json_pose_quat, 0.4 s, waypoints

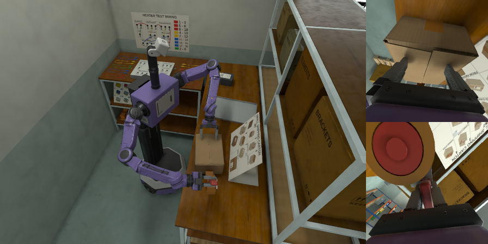R 720 -306 212, 78 61 -15, -45 70 55, 26. L 499 9 133, 27 -43 -86, 84 54 0, 94. Base. Camera 927 -859 1276, -42 56 -72, 81 59 -1
{"right": {"position": [0.720, -0.306, 0.212], "rotation": [0.527, -0.030, 0.757, 0.384], "gripper": 0.026}, "left": {"position": [0.499, 0.009, 0.133], "rotation": [0.229, 0.462, 0.847, -0.127], "gripper": 0.094}, "base": [0.000, 0.000, 0.000]}

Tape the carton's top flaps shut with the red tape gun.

{"right": {"position": [0.703, -0.277, 0.215], "rotation": [0.529, -0.029, 0.755, 0.387], "gripper": 0.016}, "left": {"position": [0.501, 0.010, 0.128], "rotation": [0.226, 0.461, 0.849, -0.125]}}
